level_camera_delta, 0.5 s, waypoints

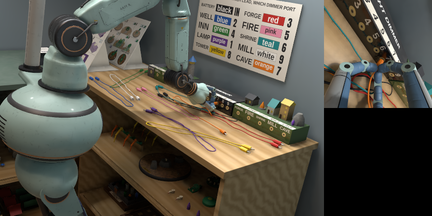R 272 506 1510, 70 50 51, 72 -44 -55, 4, tips 0 -10 133, 7 4 133, -9 5 134. Base. Camera 539, 4 34 94, 99 -11 0

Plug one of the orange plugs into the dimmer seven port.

R511501508500501500496t500508495i492495494m510495493 B500500500
